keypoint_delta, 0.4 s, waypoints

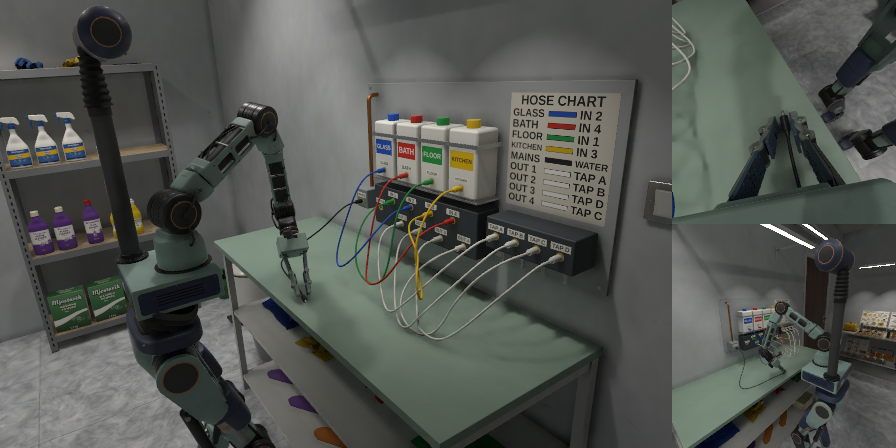R -150 663 1344, 20 77 -61, -95 0 -31, 23. Base. Camera 700, -2 32 95, 100 6 0

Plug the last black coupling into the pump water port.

R500509500500500500500500500 B500500500
